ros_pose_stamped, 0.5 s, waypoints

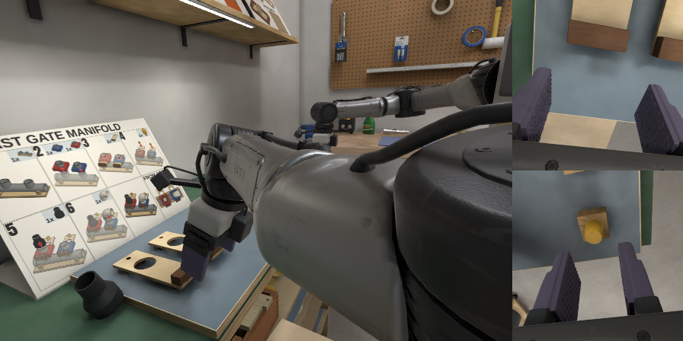R 464 -425 954, 0 0 -100, -12 -99 0, 36. L 567 252 964, 33 -4 -94, -13 -99 0, 74. Base. Camera 362 601 1205, 32 -91 -27, -95 -32 -4
right_pose: {position: {x: 0.4643, y: -0.4250, z: 0.9537}, orientation: {x: -0.998, y: 0.061, z: 0.001, w: 0.001}}
right_gripper: {position: 0.0359}
left_pose: {position: {x: 0.5668, y: 0.2522, z: 0.9639}, orientation: {x: 0.983, y: -0.062, z: 0.171, w: 0.012}}
left_gripper: {position: 0.0740}
base: {forward: 0.0000, left: 0.0000, turn_left: 0.000}

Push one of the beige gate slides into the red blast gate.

right_pose: {position: {x: 0.4642, y: -0.4253, z: 0.9539}, orientation: {x: -0.998, y: 0.061, z: 0.000, w: 0.001}}
left_pose: {position: {x: 0.5987, y: 0.2530, z: 0.9272}, orientation: {x: 0.983, y: -0.061, z: 0.174, w: 0.012}}
